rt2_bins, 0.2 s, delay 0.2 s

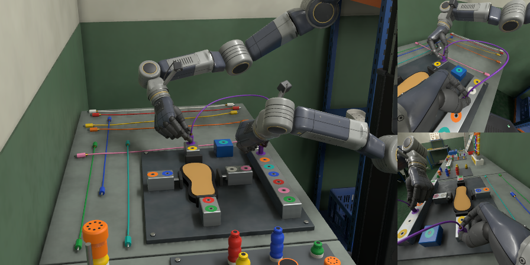R 555 -132 69, -57 36 -74, 57 82 -4, 0, tips 12 36 124, 16 59 125, 7 45 62, -10 43 56, -22 42 51. L 406 16 82, -57 -36 -74, -58 82 4, 0, tips 17 -38 124, 17 -56 125, 6 -44 68, -10 -41 61, -21 -40 55. Base. Camera 1016 1031 593, -36 -85 -38, -92 39 0

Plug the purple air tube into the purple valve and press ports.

0 128 128 128 128 128 128 255 128 128 128 128 128 128 128 128 128 128 128 128 128 128 128 128 128 129 127 128 128 223 127 130 128 127 125 128 128 128 129 128 128 129 128 128 128 128 128 128
